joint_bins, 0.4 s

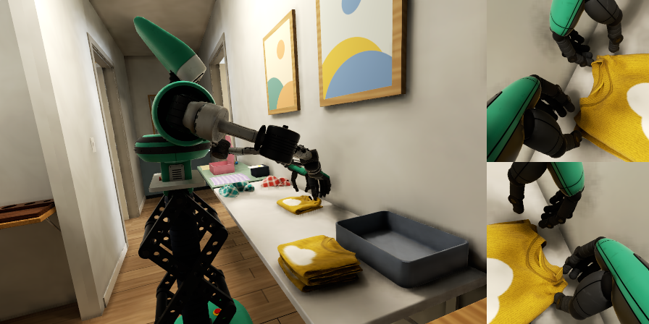R joints 67 34 -86 82 58 -41 18, 560 -70 58, 0 -2 -100, 80 61 -1, 29, tips 15 25 124, 21 68 125, 4 69 125, -12 69 122, -28 71 109. L joints 50 29 -62 82 47 -52 9, 557 53 59, 1 0 -100, -80 61 -1, 28, tips 15 -25 124, 21 -68 125, 4 -69 125, -13 -69 122, -27 -71 109. Torso joints 330. Base. Camera -28 -964 408, 28 95 -16, 95 -29 -9

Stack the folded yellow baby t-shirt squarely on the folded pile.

133 137 131 138 139 123 117 77 128 128 128 128 128 128 128 128 128 128 128 128 128 128 128 135 136 126 136 142 123 122 77 128 128 128 128 128 128 128 128 128 128 128 128 128 128 128 128 128 128 128
